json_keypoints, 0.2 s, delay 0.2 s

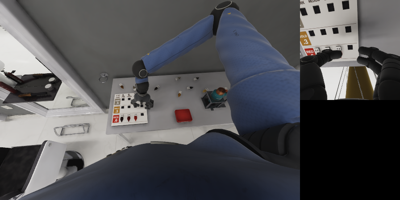R 501 -7 946, 1 7 -100, -23 -97 -7, 41, tips 0 -33 159, 15 31 160, -15 31 160. Base. Head -9 59. Camera 124 -13 1663, 51 -8 -86, -15 -99 0
{"arm": {"points": [500.5, -15.2, 1065.3, 508.0, 22.3, 947.5, 494.3, -36.8, 943.5], "thumb": [0.0, -32.7, 158.9], "index": [15.2, 30.6, 160.1], "middle": [-15.2, 30.5, 160.1]}, "base": [0.0, 0.0, 0.000], "head": [-0.150, 1.026]}

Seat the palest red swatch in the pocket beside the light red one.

{"arm": {"points": [534.0, -129.8, 1074.9, 555.9, -99.8, 956.8, 517.6, -147.3, 953.4], "thumb": [0.0, -32.5, 159.0], "index": [15.2, 30.6, 159.8], "middle": [-15.2, 30.9, 160.2]}, "base": [0.0, 0.0, 0.001], "head": [-0.148, 1.024]}
